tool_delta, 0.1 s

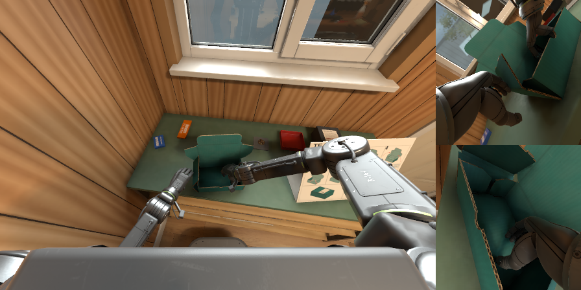R 51 705 308, 3 100 -5, -62 6 78, 39, tips 12 14 104, 18 66 105, 3 65 105, -10 65 102, -23 67 92. L -140 653 283, 4 84 54, -49 49 -72, 46, tips 12 -10 104, 17 -68 105, 4 -69 106, -10 -69 102, -23 -71 92. Base. Head 0 54. Camera 721, 0 81 59, 100 0 0

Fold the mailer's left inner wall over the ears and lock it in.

R500498510503500500504t500500500i501502501m500507503l500500500 L504488499513497511501t500500500i500497500m500500500 B500500500 E500500
